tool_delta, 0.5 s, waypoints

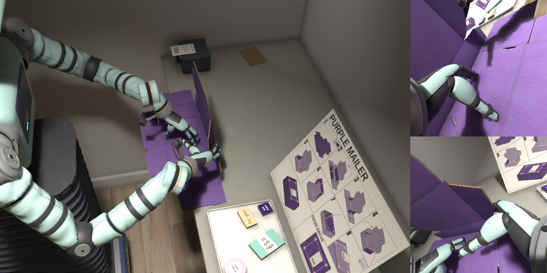R -16 992 842, -15 29 94, 96 26 7, 81, tips 13 -11 103, 19 88 104, 3 92 105. L -83 1093 942, 3 100 -1, -95 3 30, 81, tips 13 11 103, 17 -89 104, 3 -89 106. Base. Camera 1956, 0 75 66, 100 0 0

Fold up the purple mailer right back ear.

R472457501501500493500t500500500i500500500m501494501 L500501505498500500500t500500501i500500500m502501501 B500500500
